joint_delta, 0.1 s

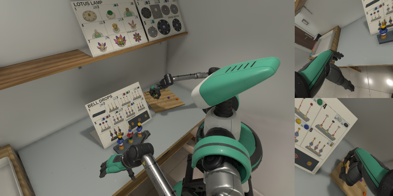R joints 117 91 -108 126 55 -74 69, 468 -388 146, 3 0 -100, 88 -48 3, 3, tips 18 34 106, 19 58 108, 6 45 63, -10 43 56, -22 42 51. L joints 51 98 -26 136 81 -71 45, 415 299 231, -1 0 -100, -100 0 1, 96, tips 15 12 123, 21 -106 124, 4 -106 125, -13 -107 122, -28 -104 102. Torso joints 222. Base. Camera 180 654 883, 26 -78 -56, -95 -31 0

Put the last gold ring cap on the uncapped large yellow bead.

R492465523544529507477497t500505498i501495497m500500500r500500500l500500500
